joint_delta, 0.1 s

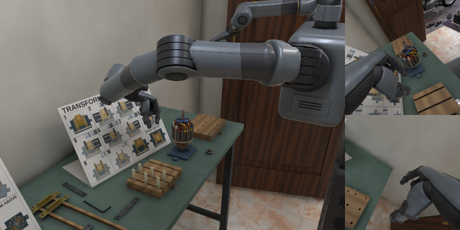R joints 116 117 -119 114 -96 50 -151, 499 -389 317, 0 0 -100, 99 -15 0, 50, tips 16 1 124, 28 91 126, 6 44 75, -13 40 66. L joints 88 55 -112 71 -25 62 99, 556 127 194, -24 6 -97, 0 100 6, 13, tips 17 -26 124, 25 -67 125, 6 -44 75, -13 -40 66. Torso joints 727. Base. Camera 16 1016 704, 41 -81 -42, -89 -46 0

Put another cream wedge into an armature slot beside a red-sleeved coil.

R500499500500499500501499t500500500i500500500m500500500r500500500 L469576494540509423549499t500500500m500500500r500500501
